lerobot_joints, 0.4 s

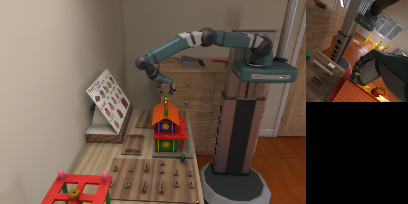R joints 73 73 41 108 -163, 194 -522 264, -20 5 -98, -6 100 7, 21, tips 15 29 124, 22 65 125, 4 65 125. Torso joints 789. Base. Camera 1358 -505 745, -91 -7 -42, -8 100 -1
{"j1.pos": 73.0, "j2.pos": 72.9, "j3.pos": 41.3, "j4.pos": 108.0, "j5.pos": -163.1, "grip.pos": 22, "thumb_x.pos": 15.4, "thumb_y.pos": 28.8, "thumb_z.pos": 124.1, "index_x.pos": 21.6, "index_y.pos": 64.6, "index_z.pos": 125.3, "middle_x.pos": 3.8, "middle_y.pos": 64.7, "middle_z.pos": 125.1, "t1.pos": 788.7, "forward.pos": 0.0, "left.pos": 0.0, "turn_left.pos": 0.0}

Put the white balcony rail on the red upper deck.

{"j1.pos": 73.0, "j2.pos": 71.4, "j3.pos": 41.8, "j4.pos": 109.0, "j5.pos": -163.2, "grip.pos": 24, "thumb_x.pos": 15.5, "thumb_y.pos": 28.1, "thumb_z.pos": 124.0, "index_x.pos": 21.1, "index_y.pos": 65.6, "index_z.pos": 125.3, "middle_x.pos": 3.9, "middle_y.pos": 65.3, "middle_z.pos": 125.2, "t1.pos": 788.7, "forward.pos": 0.0, "left.pos": 0.0, "turn_left.pos": 0.0}
